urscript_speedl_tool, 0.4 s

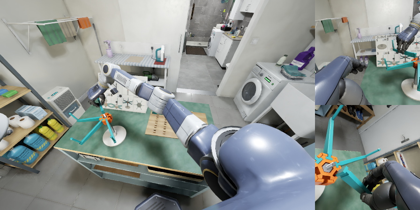R -348 438 468, -16 97 20, -85 -3 -53, 4, tips 15 38 124, 24 57 125, 6 57 125, -10 42 56, -22 42 50. L -543 362 158, 43 80 42, 28 32 -90, 96, tips 15 12 123, 21 -106 124, 4 -106 125, -13 -107 122, -28 -104 102. Base. Camera 1530, 0 69 72, 100 0 0

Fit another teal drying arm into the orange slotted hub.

speedl(in_tool([0.008, -0.002, 0.022, -0.02, -0.01, 0.00]), a=5) # right
rq_move(255) # right
set_thumb([0.000, 0.000, 0.000]) # right
set_index([0.000, 0.000, 0.000]) # right
set_middle([0.000, 0.000, 0.000]) # right
set_ring([0.000, 0.000, 0.000]) # right
set_little([0.000, 0.000, 0.000]) # right
speedl(in_tool([0.001, 0.000, 0.000, 0.00, 0.00, 0.00]), a=5) # left
rq_move(0) # left
set_thumb([0.000, 0.000, 0.000]) # left
set_index([0.000, 0.000, 0.000]) # left
set_middle([0.000, 0.000, 0.000]) # left
set_ring([0.000, 0.000, 0.000]) # left
set_little([0.000, 0.000, 0.000]) # left
set_base([0.000, 0.000, 0.000])
